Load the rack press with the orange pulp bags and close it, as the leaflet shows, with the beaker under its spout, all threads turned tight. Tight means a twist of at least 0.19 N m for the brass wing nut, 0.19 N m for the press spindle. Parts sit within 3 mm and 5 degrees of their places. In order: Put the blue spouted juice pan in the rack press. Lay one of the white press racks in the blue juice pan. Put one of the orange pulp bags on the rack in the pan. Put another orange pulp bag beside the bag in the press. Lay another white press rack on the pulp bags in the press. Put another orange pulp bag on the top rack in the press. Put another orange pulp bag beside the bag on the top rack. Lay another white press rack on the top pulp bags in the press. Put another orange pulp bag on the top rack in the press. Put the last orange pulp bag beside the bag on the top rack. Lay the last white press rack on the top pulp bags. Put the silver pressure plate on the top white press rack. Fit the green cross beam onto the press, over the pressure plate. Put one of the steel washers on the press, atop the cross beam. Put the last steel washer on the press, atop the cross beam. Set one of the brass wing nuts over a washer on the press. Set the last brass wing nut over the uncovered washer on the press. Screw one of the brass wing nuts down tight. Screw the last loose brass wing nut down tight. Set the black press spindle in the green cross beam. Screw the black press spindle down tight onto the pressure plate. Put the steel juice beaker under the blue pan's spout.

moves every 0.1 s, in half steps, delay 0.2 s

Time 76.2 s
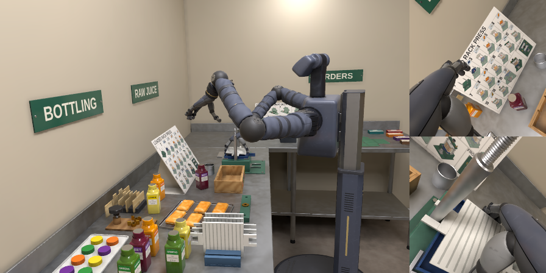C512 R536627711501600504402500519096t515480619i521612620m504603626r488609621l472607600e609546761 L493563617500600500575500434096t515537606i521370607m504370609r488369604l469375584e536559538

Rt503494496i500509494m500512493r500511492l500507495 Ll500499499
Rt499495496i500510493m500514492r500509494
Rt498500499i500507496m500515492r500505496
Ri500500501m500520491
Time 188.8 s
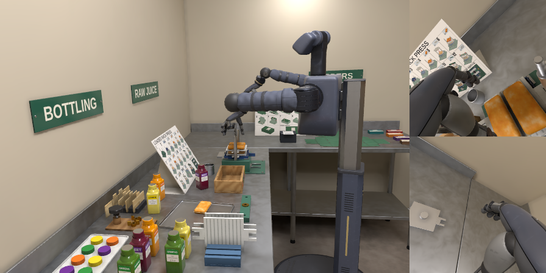C512 R568564794500600500410500544096t515476616i521618617m504618618r487619614l473614595e667534772 L530596708499600493598499482085t515502625i523404626m506401625r490460566l479461560e527544630

L425486425t500488500i500511500m500512500
L439490410t500489500i500512500m500512500
L452494404t500491500i500511500m500512500
L461498400t500491500i500512500m500512500
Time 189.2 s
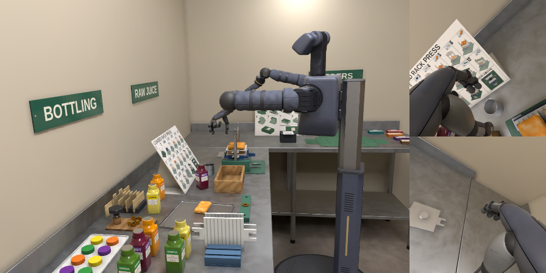C512 R568564794500600500410500544096t515476616i521618617m504618618r487619614l473614595e667534772 L509592694500600493598499482055t515487625i523418626m506417625r490460566l479461559e519540610

L469500396498496501500t500491500i500512500m500512500e490494401
L476502394496490501500t500489500i500511500m500511500e496492409
L480502396494482500500t500495500i500506500m500506500e502496419
L484506395492476500500t500494500i500503500m500504500e505500428
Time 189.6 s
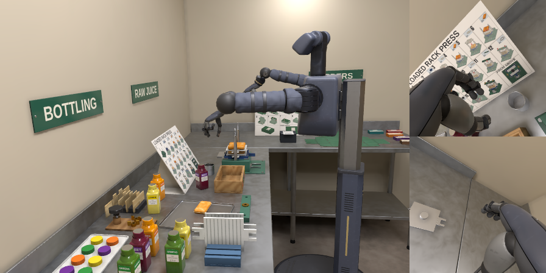C512 R568564794500600500410500544096t515476616i521618617m504618618r487619614l473614595e667534772 L500591673499600493599500484029t515476625i523433626m506432626r490460566l479461559e517540589

L488506394490474499500t500496499i500503499m500502499e508500431
L490508395490472499500t501491497i500505498m500505498r500499498l500499498e510500434
L493508393490472499500t500499500i501500500m500501500r501500500l500499500e514500435
L495508394490474499500t500501500r500500501l500500501e518500434
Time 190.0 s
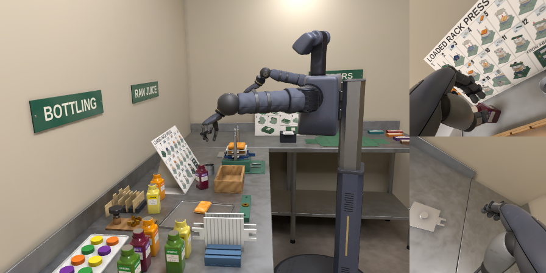C512 R568564794500600500410500544096t515476616i521618617m504618618r487619614l473614595e667534772 L497593649501599487600499501016t515469625i523438625m506438625r490460566l479461559e519540573

L495508394490474499500i500497501m500498501r500500501e520500433
L495510392490474499500e525500432
L497510394490474497500e529500433
L497510394490474497500
